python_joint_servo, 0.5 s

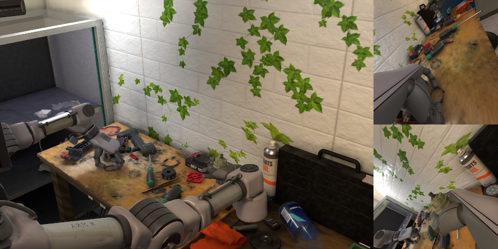R joints 53 -18 32 71 -65 5, 619 182 856, -46 89 -7, 88 44 -16, 3, tips 28 65 100, 26 105 125, 5 60 123, -11 54 122, -40 102 103. L joints 15 51 67 81 -69 -61, 468 584 699, 0 0 -100, -80 60 0, 20, tips 15 -22 109, 23 -69 110, 5 -44 66, -12 -41 58, -27 -38 53. Torso joints 328. Base. Camera 97 -654 1462, 44 79 -43, 86 -50 -3
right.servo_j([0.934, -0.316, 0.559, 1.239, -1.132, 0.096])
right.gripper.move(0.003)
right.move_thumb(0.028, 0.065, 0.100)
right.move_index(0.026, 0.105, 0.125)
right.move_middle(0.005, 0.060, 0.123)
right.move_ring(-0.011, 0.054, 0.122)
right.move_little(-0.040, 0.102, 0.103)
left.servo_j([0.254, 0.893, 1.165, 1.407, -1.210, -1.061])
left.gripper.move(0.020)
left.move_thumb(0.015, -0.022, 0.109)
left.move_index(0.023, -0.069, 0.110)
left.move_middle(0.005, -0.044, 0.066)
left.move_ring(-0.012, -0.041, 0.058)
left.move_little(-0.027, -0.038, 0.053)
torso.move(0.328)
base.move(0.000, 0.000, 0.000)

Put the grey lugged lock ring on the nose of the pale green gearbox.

right.servo_j([0.942, -0.319, 0.566, 1.196, -1.139, 0.099])
right.gripper.move(0.000)
right.move_thumb(0.029, 0.084, 0.074)
right.move_index(0.026, 0.104, 0.124)
right.move_middle(0.005, 0.052, 0.120)
right.move_little(-0.040, 0.102, 0.104)
left.servo_j([0.245, 0.922, 1.206, 1.422, -1.220, -1.025])
left.gripper.move(0.005)
left.move_thumb(0.016, -0.026, 0.107)
left.move_index(0.022, -0.065, 0.108)
left.move_middle(0.005, -0.045, 0.063)
left.move_ring(-0.012, -0.042, 0.056)
left.move_little(-0.027, -0.040, 0.051)
